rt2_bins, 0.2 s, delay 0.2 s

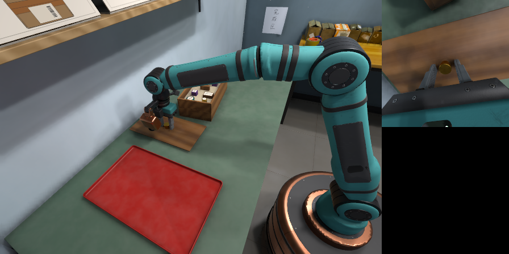R 854 -119 26, 0 0 -100, -96 29 0, 44. Base. Camera 574 490 584, 20 -72 -66, -98 -20 -7

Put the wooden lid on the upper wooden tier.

0 128 128 131 128 128 128 254 128 128 128
